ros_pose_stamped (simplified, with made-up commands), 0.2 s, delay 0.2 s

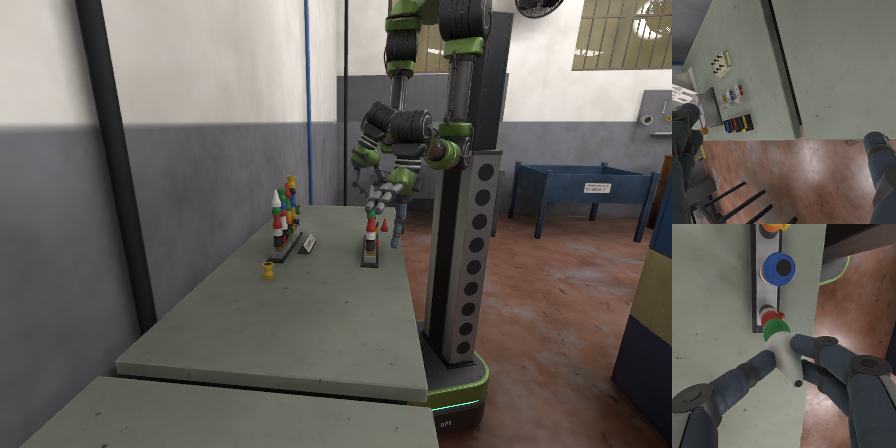R 324 167 240, -18 2 -98, -97 19 18, 11, tips 0 -14 144, 12 13 147, -12 15 146. L 405 524 242, 52 49 -70, -52 -47 -72, 126, tips 0 75 145, 12 -74 147, -12 -74 147. Base. Camera 661 1187 462, -20 -93 -29, -98 21 0
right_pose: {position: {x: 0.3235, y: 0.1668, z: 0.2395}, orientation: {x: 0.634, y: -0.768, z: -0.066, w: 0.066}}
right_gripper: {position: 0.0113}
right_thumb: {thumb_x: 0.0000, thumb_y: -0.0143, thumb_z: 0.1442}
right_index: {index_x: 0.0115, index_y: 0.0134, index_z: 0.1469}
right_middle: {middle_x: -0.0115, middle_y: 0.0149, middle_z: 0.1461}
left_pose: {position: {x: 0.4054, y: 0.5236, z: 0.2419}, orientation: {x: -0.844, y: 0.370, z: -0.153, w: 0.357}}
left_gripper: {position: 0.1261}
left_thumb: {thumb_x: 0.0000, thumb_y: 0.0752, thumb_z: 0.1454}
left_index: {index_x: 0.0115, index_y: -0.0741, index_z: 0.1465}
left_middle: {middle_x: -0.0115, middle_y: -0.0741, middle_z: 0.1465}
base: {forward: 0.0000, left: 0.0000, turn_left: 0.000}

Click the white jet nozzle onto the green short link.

right_pose: {position: {x: 0.3236, y: 0.1668, z: 0.2286}, orientation: {x: 0.634, y: -0.767, z: -0.068, w: 0.070}}
right_gripper: {position: 0.0000}
right_thumb: {thumb_x: 0.0000, thumb_y: 0.0072, thumb_z: 0.1337}
right_index: {index_x: 0.0115, index_y: -0.0086, index_z: 0.1369}
right_middle: {middle_x: -0.0115, middle_y: -0.0032, middle_z: 0.1378}
left_pose: {position: {x: 0.4053, y: 0.5239, z: 0.2418}, orientation: {x: -0.844, y: 0.369, z: -0.153, w: 0.357}}
base: {forward: 0.0000, left: -0.0001, turn_left: 0.000}
